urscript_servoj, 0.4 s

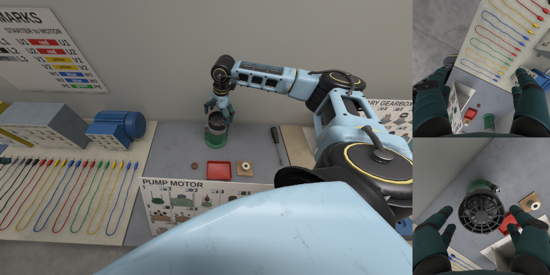R joints 71 57 -78 101 -101 88 21, 478 -266 197, 0 0 -100, -93 -37 0, 96, tips 19 -56 131, 19 56 132, -19 57 131, -19 -57 131. L joints 136 83 -123 113 -80 100 29, 399 383 354, 0 0 -100, 100 0 0, 112, tips 19 66 131, 19 -66 131, -19 -66 131, -19 66 131. Torso joints 847. Base. Head -26 57. Camera 116 -30 684, 48 -24 -84, -43 -90 0
servoj([1.2402, 0.9995, -1.3632, 1.7559, -1.7546, 1.5324, 0.3648]) # right
rq_move(36) # right
set_thumb([0.019, -0.056, 0.131]) # right
set_index([0.019, 0.056, 0.132]) # right
set_middle([-0.019, 0.057, 0.131]) # right
set_ring([-0.019, -0.057, 0.131]) # right
servoj([2.3792, 1.4400, -2.1456, 1.9668, -1.3937, 1.7452, 0.5135]) # left
rq_move(0) # left
set_thumb([0.019, 0.066, 0.131]) # left
set_index([0.019, -0.066, 0.131]) # left
set_middle([-0.019, -0.066, 0.131]) # left
set_ring([-0.019, 0.066, 0.131]) # left
set_torso([0.847])
set_base([0.000, 0.000, 0.0000])
set_head([-0.4496, 0.9997])

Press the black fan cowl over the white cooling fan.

servoj([1.2529, 0.9991, -1.3543, 1.7591, -1.7427, 1.5530, 0.3666]) # right
set_thumb([0.019, -0.057, 0.131]) # right
set_middle([-0.019, 0.056, 0.131]) # right
set_base([0.000, 0.000, -0.0002])
set_head([-0.4473, 0.9997])
